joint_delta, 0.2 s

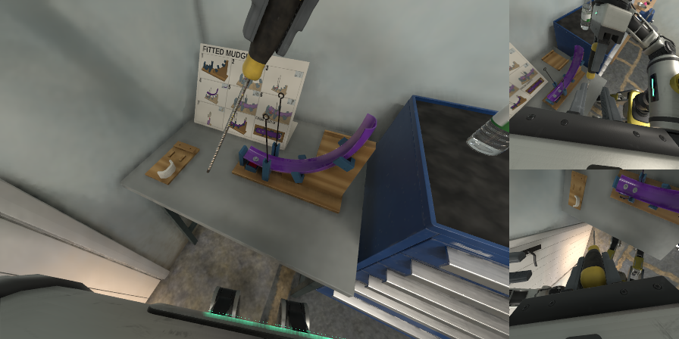R joints 101 14 -56 92 -69 101 -110, 356 36 1202, -7 42 -91, 30 -86 -42, 29. L joints -14 122 45 107 -13 69 -46, 343 145 1260, 5 -78 -63, -99 -11 6, 25. Torso joints 397. Base. Head 9 51. Camera 115 12 1264, 62 10 -78, 16 -99 0

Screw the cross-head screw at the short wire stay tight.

R566484376443503530454490 L500500500499500501500500 B500500500
